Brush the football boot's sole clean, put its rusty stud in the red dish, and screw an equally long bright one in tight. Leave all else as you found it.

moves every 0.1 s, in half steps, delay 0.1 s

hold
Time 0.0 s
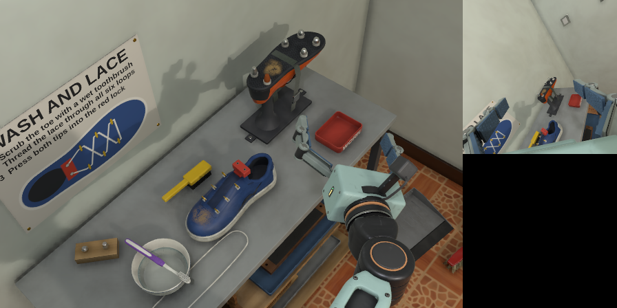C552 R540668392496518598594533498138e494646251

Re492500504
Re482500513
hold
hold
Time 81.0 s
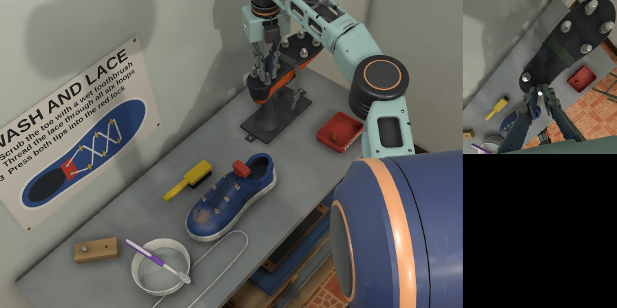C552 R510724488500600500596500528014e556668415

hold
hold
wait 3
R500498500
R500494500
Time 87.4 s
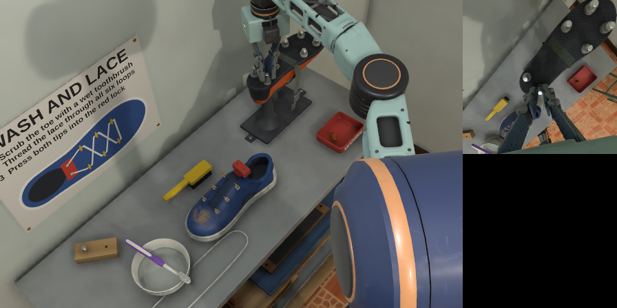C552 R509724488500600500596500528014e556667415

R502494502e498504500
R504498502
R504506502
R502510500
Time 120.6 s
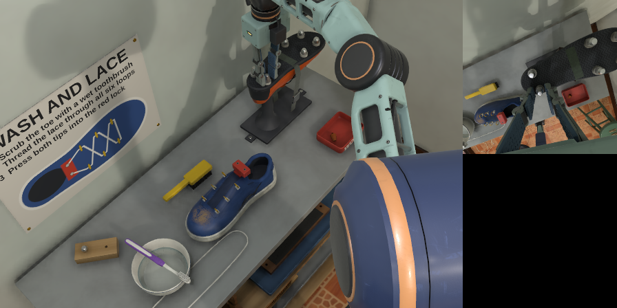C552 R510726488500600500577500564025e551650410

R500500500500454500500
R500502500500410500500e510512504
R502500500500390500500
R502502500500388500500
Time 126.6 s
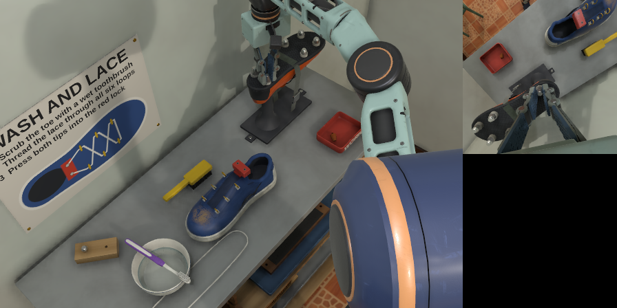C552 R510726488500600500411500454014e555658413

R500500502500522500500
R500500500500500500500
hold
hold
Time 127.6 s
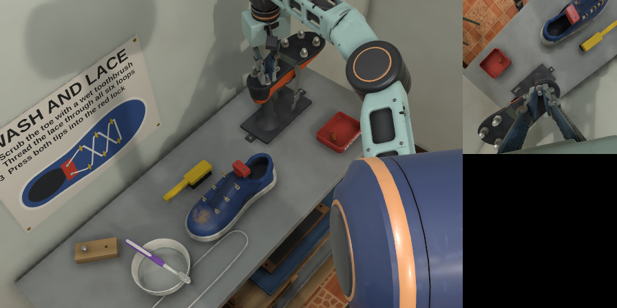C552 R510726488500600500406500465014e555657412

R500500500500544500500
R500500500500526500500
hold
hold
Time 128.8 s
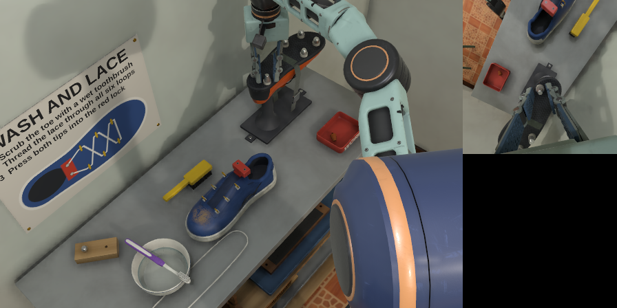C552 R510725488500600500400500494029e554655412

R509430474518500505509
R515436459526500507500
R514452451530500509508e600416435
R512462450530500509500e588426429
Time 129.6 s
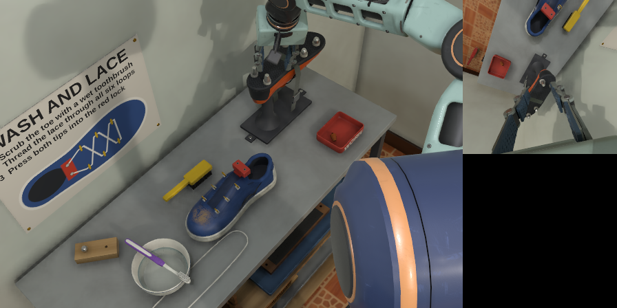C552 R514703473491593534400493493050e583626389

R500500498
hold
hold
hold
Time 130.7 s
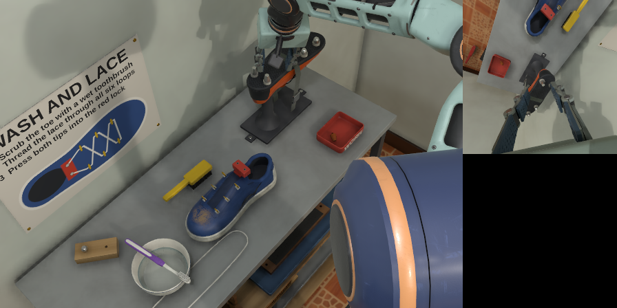C552 R514703472491593536401493492050e584624387

done
